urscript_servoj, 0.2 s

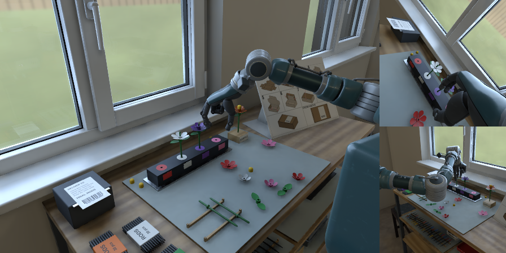R joints 79 37 -66 92 73 -70 10, 618 -46 967, 2 -1 -100, 75 67 1, 46, tips 15 16 124, 24 77 126, 6 77 125, -10 40 66, -21 39 59. Torso joints 618. Base. Camera -43 375 1329, 82 -40 -42, -45 -89 -3
servoj([1.3715, 0.6409, -1.1534, 1.6133, 1.2761, -1.2248, 0.1825])
rq_move(133)
set_thumb([0.015, 0.016, 0.124])
set_index([0.024, 0.077, 0.126])
set_middle([0.006, 0.077, 0.125])
set_ring([-0.010, 0.040, 0.066])
set_little([-0.021, 0.039, 0.059])
set_torso([0.618])
set_base([0.000, 0.000, 0.0000])

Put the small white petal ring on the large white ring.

servoj([1.2839, 0.7544, -1.1500, 1.7716, 1.2951, -1.1803, 0.1577])
rq_move(134)
set_index([0.024, 0.078, 0.126])
set_base([0.000, 0.000, 0.0003])
